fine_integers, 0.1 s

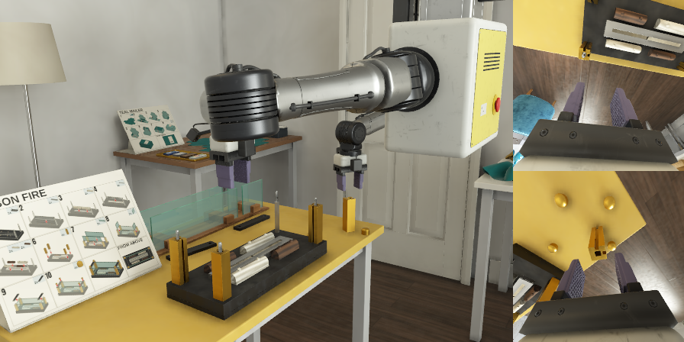R 353 -241 956, 0 0 -100, -56 -83 0, 50. L 340 360 1109, 0 0 -100, -1 -100 0, 44. Base. Camera -319 1151 1369, 59 -78 -23, -80 -60 -3
35333,-24117,95609,-30049,9110,82,4996,34028,36044,110910,31380,-126,52,4397,0,0,0

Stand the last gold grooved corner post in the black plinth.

35333,-24117,93909,-30050,9112,85,4996,34033,36035,110915,31379,-126,55,4397,1,15,3
